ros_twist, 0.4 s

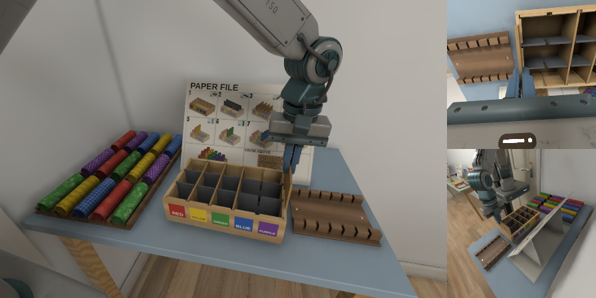R 485 -350 147, 0 0 -100, -8 100 0, 3. Camera 95 -320 427, 80 26 -54, 30 -95 -1

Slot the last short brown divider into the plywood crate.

twist: {linear: {x: -0.028, y: 0.114, z: -0.005}, angular: {x: 0.00, y: 0.00, z: -0.03}}
gripper: {position: 0.000}
